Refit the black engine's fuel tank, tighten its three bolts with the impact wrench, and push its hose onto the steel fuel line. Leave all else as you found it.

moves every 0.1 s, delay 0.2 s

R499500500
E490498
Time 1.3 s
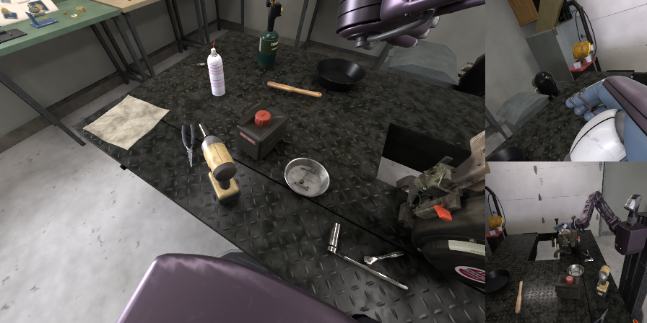C556 R568535347519545587598494481081t513490603i518589604m503590605r489590602l476588586e563492259 E522556

E465492
R498499499 E432485
E404478
E393476
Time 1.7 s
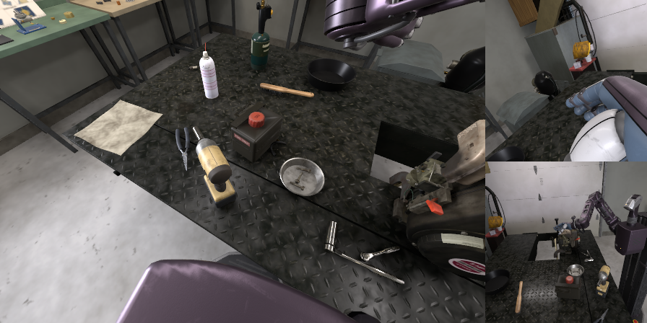C555 R554536354509545589600495493081t513490603i518589604m503590605r489590602l476588586e559493266 E515555

E403478
E431484
hold
hold
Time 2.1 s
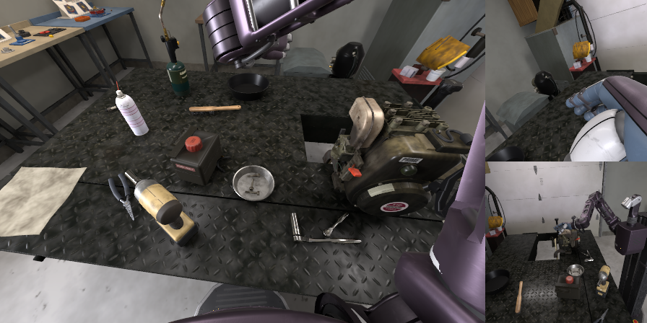C550 R504538364475545586595495530081t513490603i518589604m503590605r489590602l476588586e542495284 E494550

hold
hold
hold
hold
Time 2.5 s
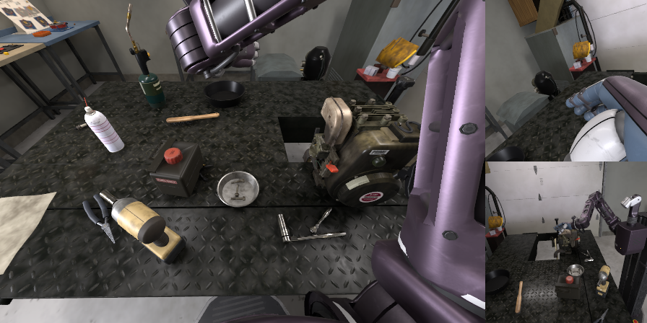C549 R492538364468545584592495538081t513490603i518589604m503590605r489590602l476588586e536495287 E488549

R493503506499498498500t500502501i500498501m500498500r500498500l500498501
R486507513497496497500t500505501i500495501m500495500r500495500l500497502
R476512522494493495500t500504501m500495500r500495500
R469515528492490493500t500503501m500499500r500496500l500497501e487523525
R464519533491488491500t500512502i500495501m500498500l500498501e487533532
R462521534490487491500t500502500i500499500m500499500e485539533
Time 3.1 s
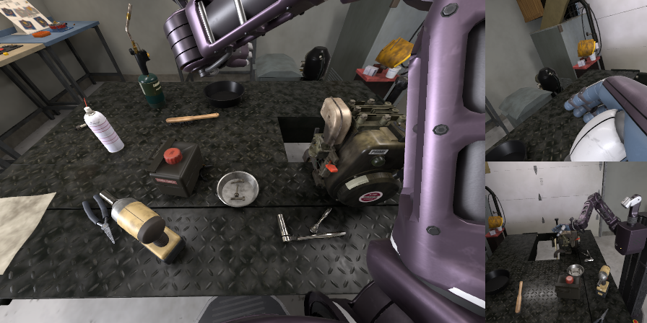C549 R488541368466549580590493543079t513494604i518584605m503585605r490585602l476585587e533498291 E488549

R462524532490486491500t500510501i500494501m500496500e483541530
R462524528490485491500t501520500i500489501m500493500e479540525
R464524522491484491500t500495499i500502499m500499500e480538520
R466524517491483492500m500502500e480536516
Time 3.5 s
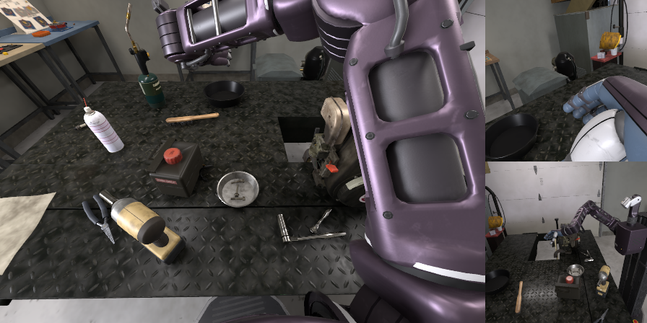C549 R472550382460565564579489560065t513503606i518579606m503582605r490584602l476583588e525515305 E488549

R468525512492483492500i500508499
R470525507492483492500
R471526501492483492500e482528506
R474525496492483493500e488529507
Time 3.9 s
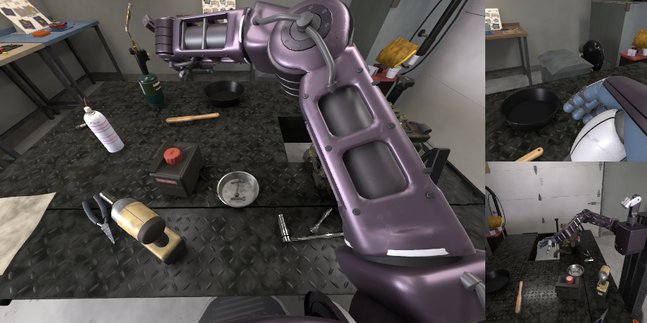C549 R461559388456575549565489575073t513497605i518582605m503582605r490584602l476583588e519525309 E488549

R477526491493482494500e495528508
R480526486494481494500e501523507
R482526479495481494500e507516506
R484525472495481495500
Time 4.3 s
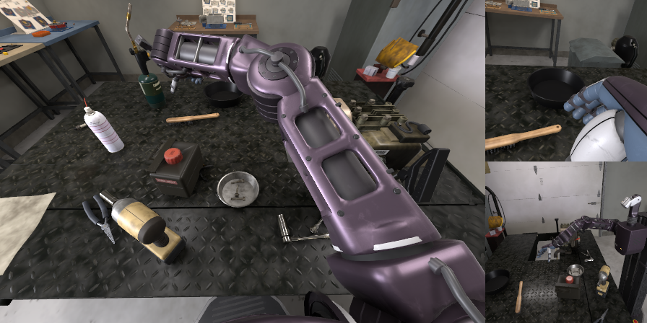C549 R450571386455585528543493590075t513496605i518583605m503583605r490584602l476583588e514538312 E488549

R488523466496481496500
R492524460497480496500
R495523454498480496500
R498523450499481497500
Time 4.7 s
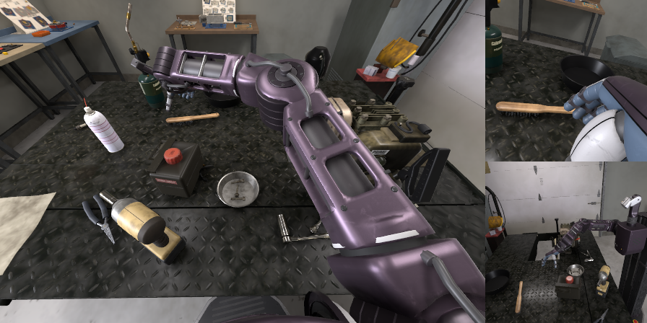C549 R444580377456589513521496598075t513496605i518583605m503583605r490584602l476583588e518540313 E488549

R500519451501483498500
R502516456502485498500
R502511465502489499500
R502508475501492499500
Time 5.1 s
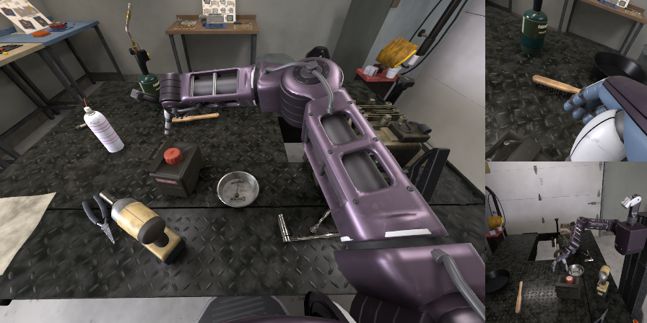C549 R443588358458591502496496600075t513496605i518583605m503583605r490584602l476583588e528540316 E488549

R501504486
hold
hold
hold
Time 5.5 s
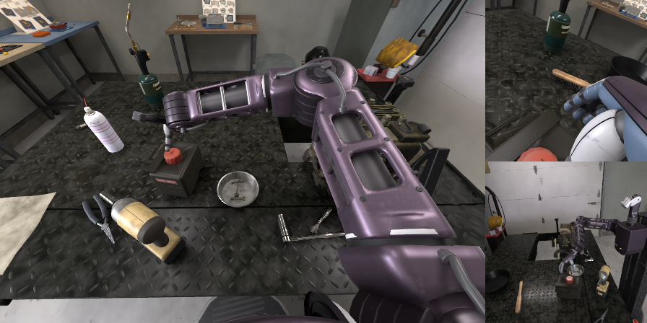C549 R444592348459591499484494599075t513496605i518583605m503583605r490584602l476583588e532541316 E488549

hold
hold
R499499498
hold
R498499498
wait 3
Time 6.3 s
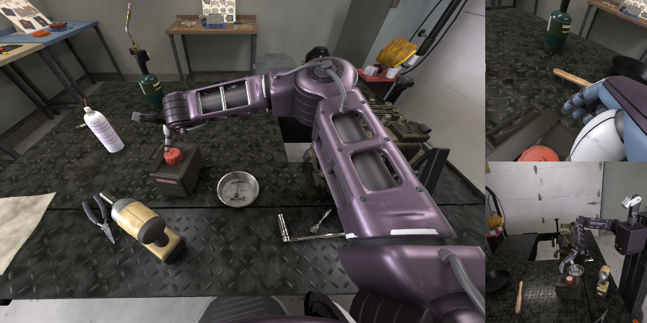C549 R444592348459591499484494599075t513496605i518583605m503583605r490584602l476583588e532540316 E488549

R499510498
R497522497
R495533496
R494535497501500500500
R495531497
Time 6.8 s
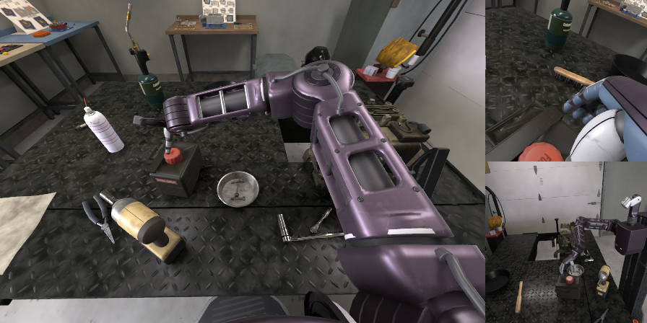C549 R444595348459591499484494599075t513496605i518583605m503583605r490584602l476583588e531543317 E488549

R496523498
R498513498
hold
hold
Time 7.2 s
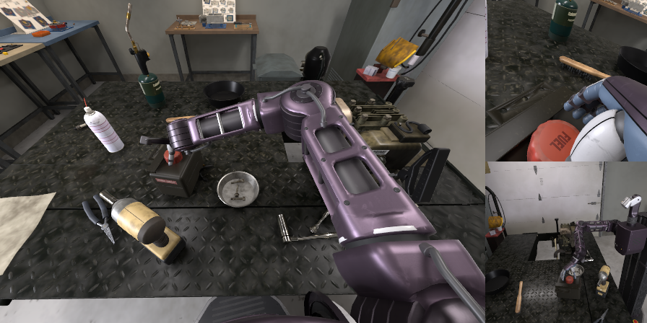C549 R442608347459591499484494599075t513496605i518583605m503583605r490584602l476583588e528551317 E488549

R499499499
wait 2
Rt500505500i500496500m500495500r500495500l500499501
hold
Rt500504500i500496500m500495500r500495500l500497501
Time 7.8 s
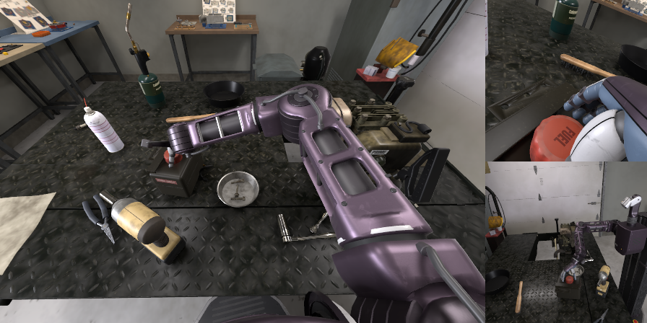C549 R442609347459591499484494599075t513496605i518583605m503583605r490583602l476583588e528552317 E488549

Rt500504500i500496500m500495500r500495500l500496502
Rt500504500i500496500m500495500r500495500l500495502
Rt500504500i500496500m500495500r500495500l500494501
Rt500504500i500496500m500495500r500495500
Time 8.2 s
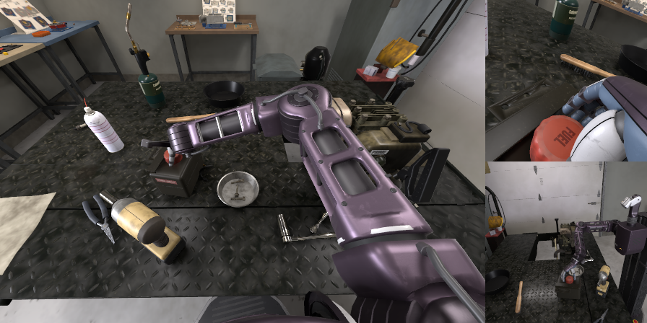C549 R442609347459591499484494599064t513501605i518578606m503577605r490577602l477579590e528551317 E488549

Rt500504500i500496500m500495500r500495500l500495500
Rt500504500i500496500m500495500r500495500l500495500
Rt500499500i500496500m500495500r500495500l500494500
Ri500496500m500495500r500495500l500494500
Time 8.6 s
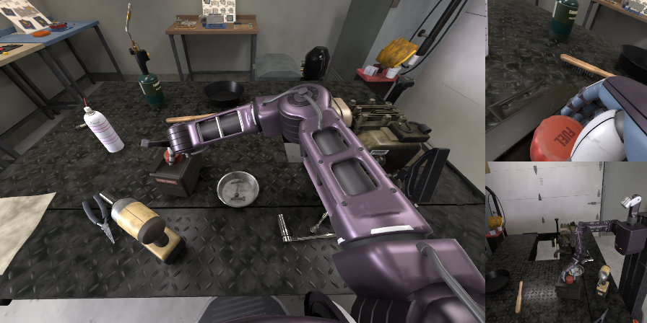C549 R442609347459591499484494599054t513505605i518573606m503570605r490571602l477572592e528551317 E488549

Ri500495500m500501500r500495500l500494500
Ri500495500m500501500r500495500l500494500
Ri500495500r500495500l500495500
Rt500512500i500494499m500496499r500499500l500501500
